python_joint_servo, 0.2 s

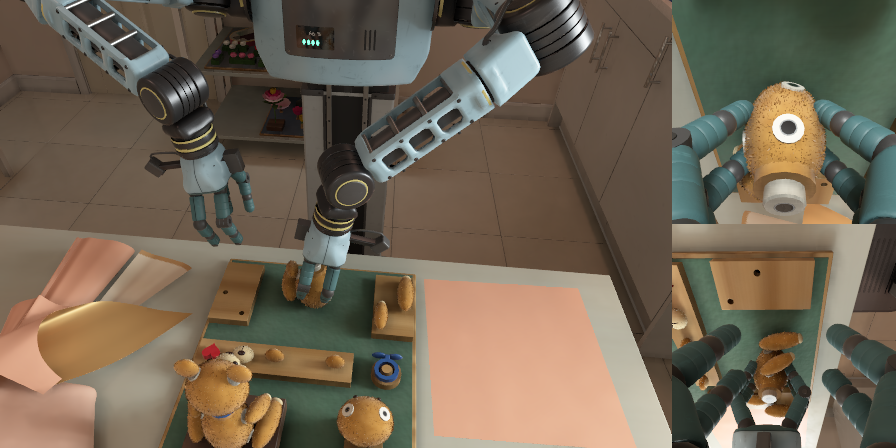R joints 117 47 -126 117 -73 58 60, 418 -135 158, 0 21 -98, -100 0 0, 57, tips 19 -37 131, 19 37 131, -19 37 131, -19 -37 131. L joints 104 13 -129 95 -71 42 70, 439 -3 59, -1 -21 -98, 100 1 -1, 37, tips 20 26 130, 19 -28 131, -19 -26 131, -19 28 131. Torso joints 675. Base. Camera 991 93 676, -75 -8 -66, -11 99 0
right.servo_j([2.048, 0.819, -2.200, 2.047, -1.282, 1.007, 1.040])
right.gripper.move(0.057)
right.move_thumb(0.019, -0.037, 0.131)
right.move_index(0.019, 0.037, 0.131)
right.move_middle(-0.019, 0.037, 0.131)
right.move_ring(-0.019, -0.037, 0.131)
left.servo_j([1.808, 0.220, -2.253, 1.652, -1.248, 0.741, 1.227])
left.gripper.move(0.037)
left.move_thumb(0.020, 0.026, 0.130)
left.move_index(0.019, -0.028, 0.131)
left.move_middle(-0.019, -0.026, 0.131)
left.move_ring(-0.019, 0.028, 0.131)
torso.move(0.675)
base.move(0.000, 0.000, 0.000)

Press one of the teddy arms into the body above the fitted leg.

right.servo_j([2.049, 0.819, -2.199, 2.047, -1.281, 1.008, 1.040])
right.gripper.move(0.058)
right.move_ring(-0.019, -0.038, 0.131)
left.gripper.move(0.045)
left.move_thumb(0.019, 0.032, 0.130)
left.move_index(0.019, -0.033, 0.131)
left.move_middle(-0.019, -0.032, 0.130)
left.move_ring(-0.019, 0.033, 0.131)
